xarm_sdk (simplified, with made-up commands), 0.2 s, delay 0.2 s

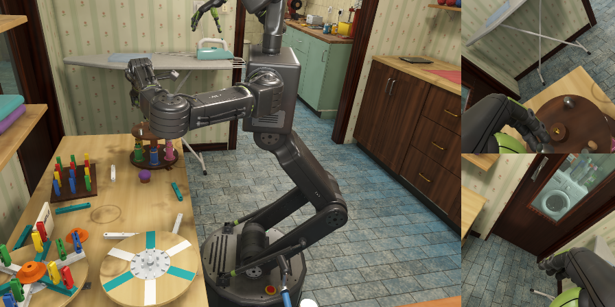R 287 -400 1207, 0 0 -100, 100 0 0, 96, tips 15 -12 123, 21 106 124, 4 106 125, -13 107 122, -28 104 102. L 435 75 972, 0 0 -100, -33 94 0, 10, tips 15 -33 124, 24 -59 125, 6 -57 125, -10 -41 57, -21 -41 52. Base. Camera 106 1141 1437, 2 -87 -49, -100 -6 5
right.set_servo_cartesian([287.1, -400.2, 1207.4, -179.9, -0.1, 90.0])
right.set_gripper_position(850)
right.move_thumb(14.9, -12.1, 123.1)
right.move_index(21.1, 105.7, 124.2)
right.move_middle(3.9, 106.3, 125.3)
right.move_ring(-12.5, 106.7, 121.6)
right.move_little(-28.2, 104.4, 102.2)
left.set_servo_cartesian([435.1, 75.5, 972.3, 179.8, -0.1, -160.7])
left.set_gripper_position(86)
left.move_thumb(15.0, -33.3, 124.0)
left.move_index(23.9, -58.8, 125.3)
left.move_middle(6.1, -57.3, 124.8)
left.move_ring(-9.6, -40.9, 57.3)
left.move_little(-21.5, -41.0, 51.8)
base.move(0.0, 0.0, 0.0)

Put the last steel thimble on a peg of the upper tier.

right.set_servo_cartesian([287.2, -400.8, 1207.1, -180.0, -0.1, 90.0])
left.set_servo_cartesian([468.4, 12.4, 969.6, 180.1, 0.1, -144.9])
left.set_gripper_position(0)
left.move_thumb(15.7, -42.4, 121.3)
left.move_index(22.8, -52.8, 123.3)
left.move_middle(5.5, -53.2, 123.2)
left.move_ring(-10.2, -42.3, 55.9)
left.move_little(-21.4, -41.6, 51.2)
